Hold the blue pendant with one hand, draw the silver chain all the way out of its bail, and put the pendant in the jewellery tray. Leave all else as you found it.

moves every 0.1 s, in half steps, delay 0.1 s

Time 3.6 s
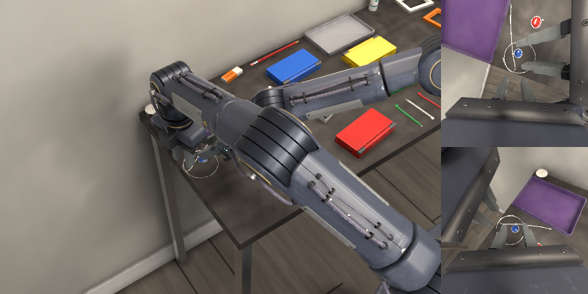C550 R488726436438576522533500594032e598650421 L478723427500600500578500437020e521639366

R493534504
R499520503
R500510500
R503502501
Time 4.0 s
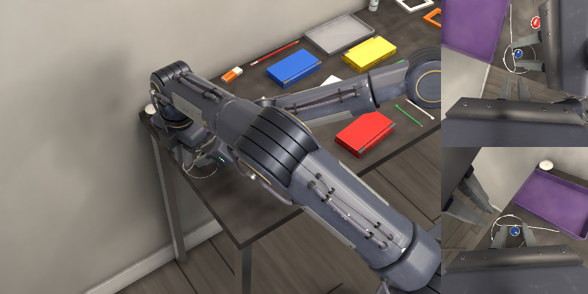C550 R485733437438576521533500594032e594657421 L478723427500600500578500437014e521639366

hold
hold
R503500498500500500468
hold
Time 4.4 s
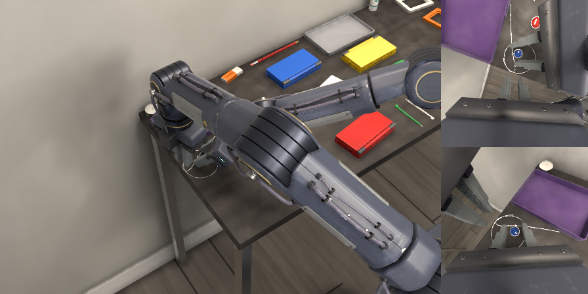C550 R485733437438575522533500594032e594657421 L478723427500600500578500437014e521639367

hold
hold
hold
hold
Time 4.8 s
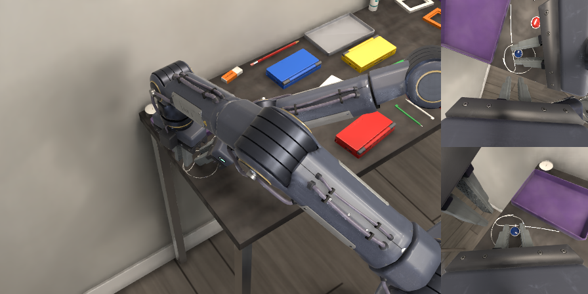C550 R486733437438575522533500594021e594657421 L478723427500600500578500437014e521639367

hold
hold
R506496506500486500500 L507506507
R510492513500470500500 L514516515
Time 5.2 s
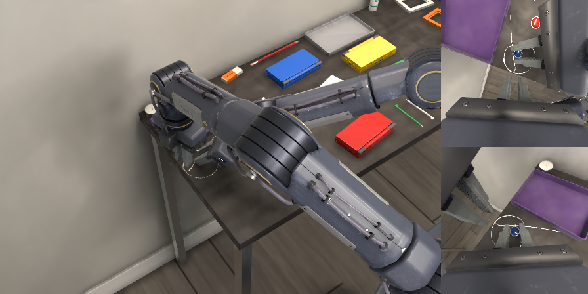C550 R486733437438575521532500595021e594657420 L478723427500600500578500437014e521639367

R513492520500460500500 L520532525
R512494516500460500500 L522542528
R512498516500460500500 L519542523
R513496513498462501500 L513530513501500502500
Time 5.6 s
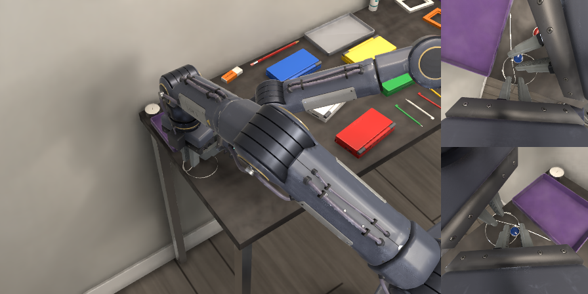C550 R488732441435576504505499600021e599661435 L481731433500600500578500437014e521642371

R509496511499476503500 L509518506
L507510503
R502498499500498500500
hold
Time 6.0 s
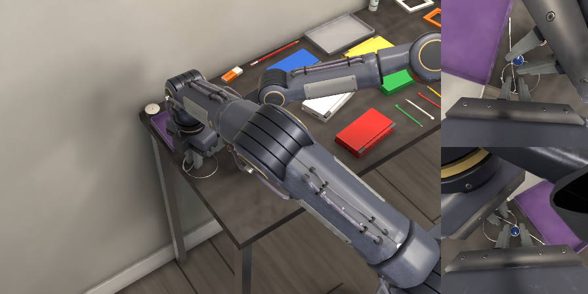C550 R489732443434575494491500600021e603666443 L483735434499600500577501437014e521644373

R503498501 L502502499
L502502499500500500486
hold
hold
hold
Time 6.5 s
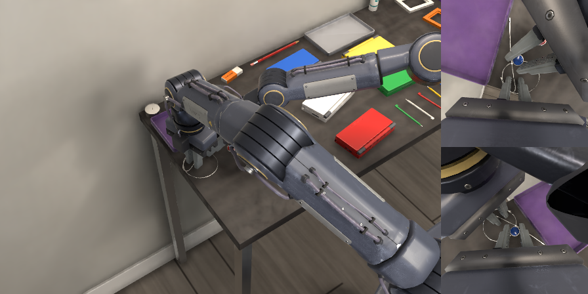C550 R489732443435575493490500600021e603667443 L483735434500600500577500437014e521644373

hold
hold
hold
hold
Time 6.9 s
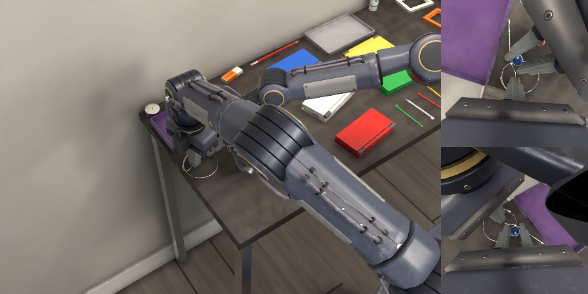C550 R489732443435575493490500600021e603667443 L483735434500600500577500437000e521644373

R508498502500492500500 L507494489
R515498505500484500500 L514488477
R522498510500478500500 L524488464
R525500510501474502500 L533492454
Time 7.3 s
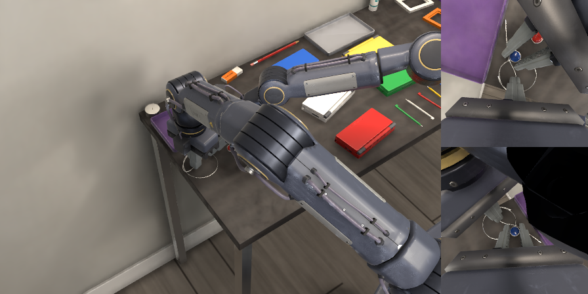C550 R490732443435576490485500599021e604668445 L484734432500600500577500437000e521642371

R520500509501480502500 L531496455
R512502504500488500500 L524498464
L517498475
L513498480
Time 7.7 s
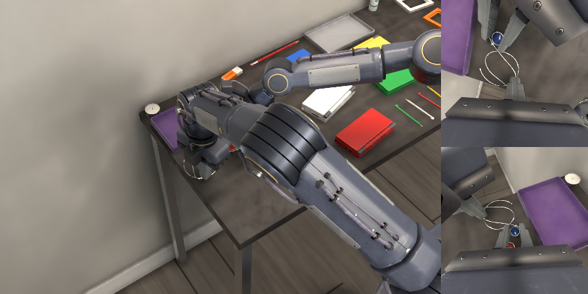C550 R493733445437575481471500596021e607672449 L490733423499600500577501437000e524635364

L514498482
L514498482
L513498483
L513498480
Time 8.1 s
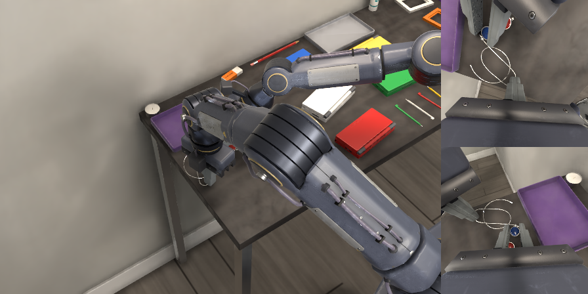C550 R493733445437576481470500596021e607672449 L492733419500600500578501437000e525632361

L516498476
L519498474
L519500474
L517502478
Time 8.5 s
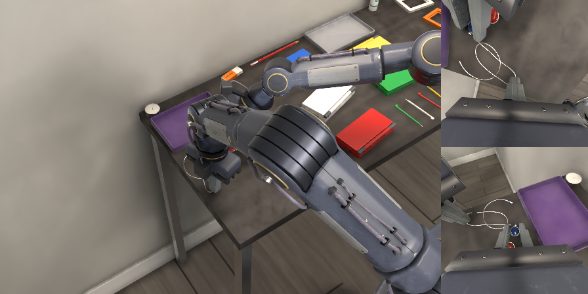C550 R493733445437576481470500596021e607672449 L495734414500600500577500437000e526630358

L510500486
L506498494
hold
hold
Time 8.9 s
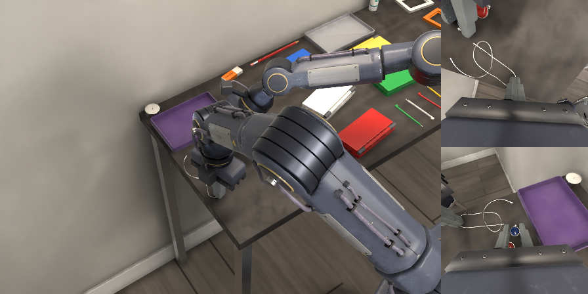C550 R493733445437576481471500596021e607672449 L497734412500600500577500437000e527628356

R503488501500504500500 L503498501500500500514
R501478502500508500500e502490499
R498462508500516500500 L502498499
R493456516500524500500 L502498499
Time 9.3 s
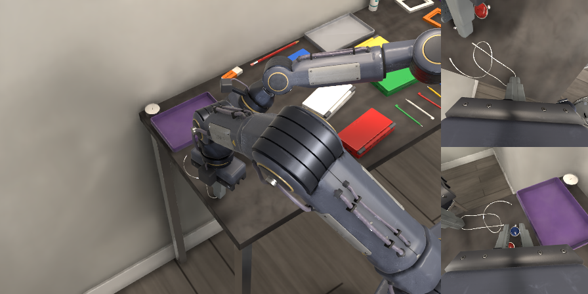C550 R493731445437576483473500596021e607670449 L498734412500600500578500437004e527628356

R484458531500530500500 L502492499
R475472546500534500500 L502484499
R470490558501534502500 L502468499
R469508560501534502500 L503452493
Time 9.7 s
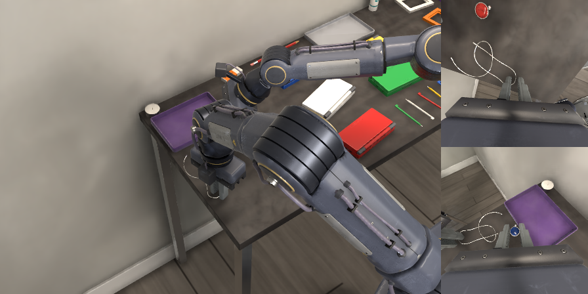C550 R490723452435576496494500600021e605665445 L497733411500600500578500437014e528628355

R473524552501532502500 L503436486
R479532539501530502500 L503430479
R489530524501524502500 L503438479
R497526511500516500500 L503452479
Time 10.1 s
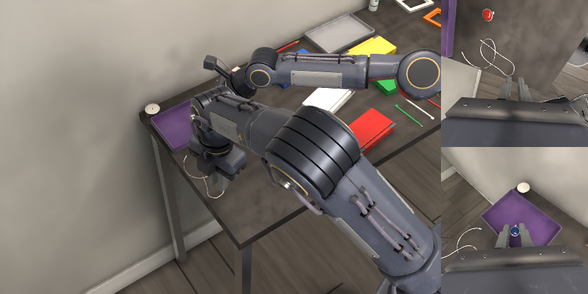C550 R483727463435575511517500599021e597674437 L497721409500600500577501437014e532622350

R502516503502508499500 L504468483
R503510501502504499500 L504478488
L503488493
hold
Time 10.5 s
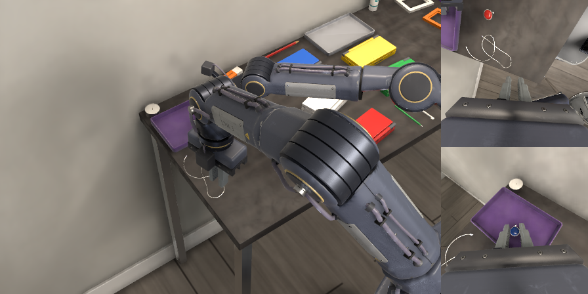C550 R482732464437576517525499597021e595677434 L498713406500600500577501437014e535619345

hold
R504498500498500501511
hold
hold
hold
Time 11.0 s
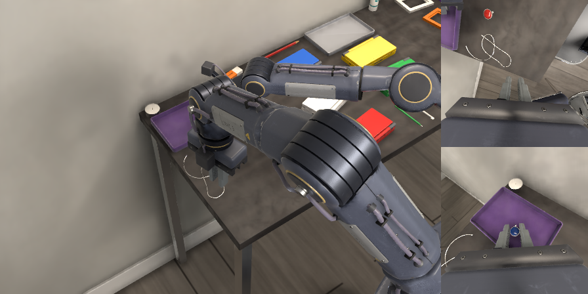C550 R482732465437576516525500597021e595677434 L498713405500600500577500437014e535619345

hold
hold
R503494498
R505476497
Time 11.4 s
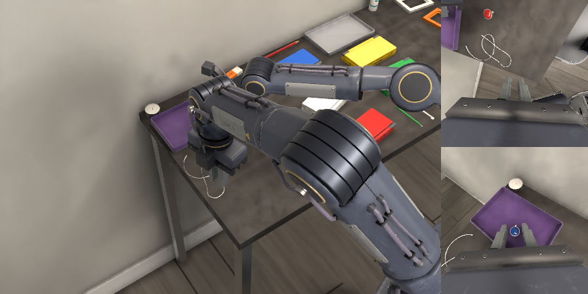C550 R482732465437576516525500597032e595677434 L498713405500600500577500437014e535619345

R510454496
R518434496
R528426492
R532432492
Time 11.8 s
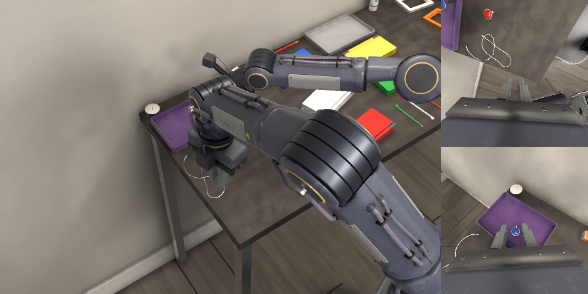C550 R484724464436575516525500597032e597670436 L498713405500600500577500437014e535619345

R531448493
R520470495
hold
hold
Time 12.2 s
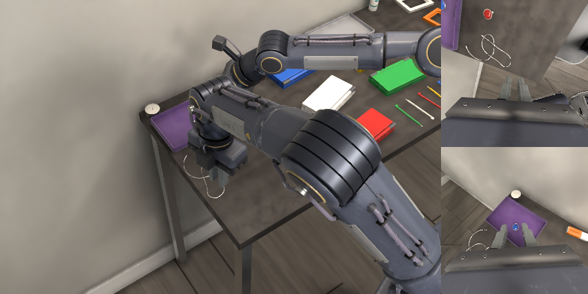C550 R489713463436575516525500597032e603658438 L498713405500600500577500437014e535619345

hold
hold
hold
hold
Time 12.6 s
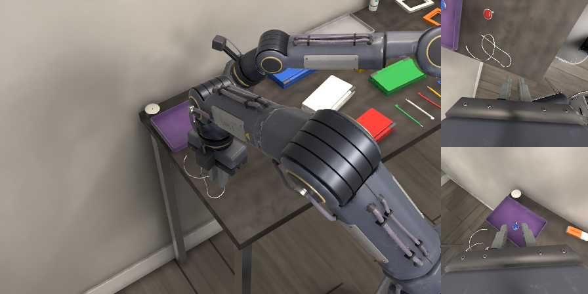C550 R489713463437576516525500597032e603658438 L498713405500600500577500437014e535619345

hold
hold
hold
hold
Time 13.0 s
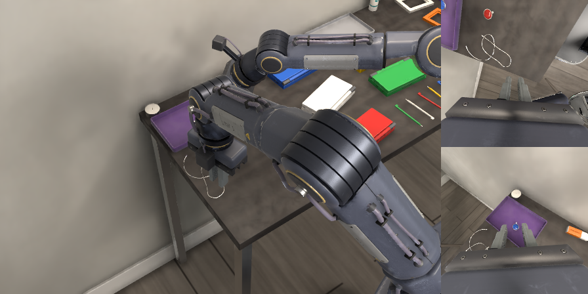C550 R489713463437576516525500597032e603658438 L498713405500600500577500437014e535619345

done
